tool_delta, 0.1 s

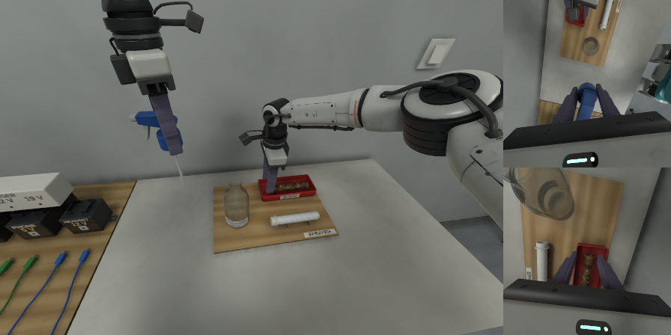R 56 458 464, -3 100 6, -15 -6 99, 51. L -164 210 332, 0 100 0, 51 0 -86, 44. Base. Head -7 40. Camera 536, 0 64 76, 100 0 0

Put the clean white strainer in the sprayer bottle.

R504461491503499500507 L500500500500500500490 B500500500 E501500
